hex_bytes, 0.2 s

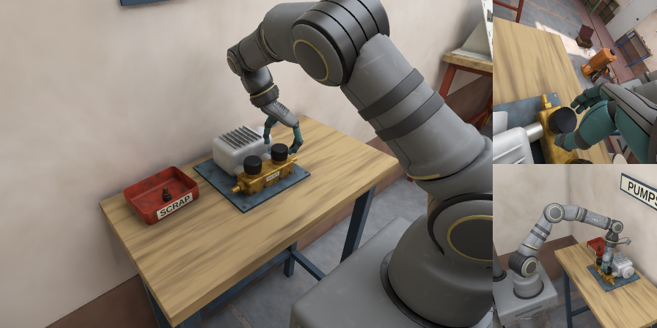R 73 405 638, -13 99 6, 92 15 -36, 47, tips 12 9 104, 18 69 105, 3 69 106. Base. Camera 1325, -1 59 81, 100 1 0

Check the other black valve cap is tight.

6F17327568037D16AA6A5800800800800800800800800800800800800
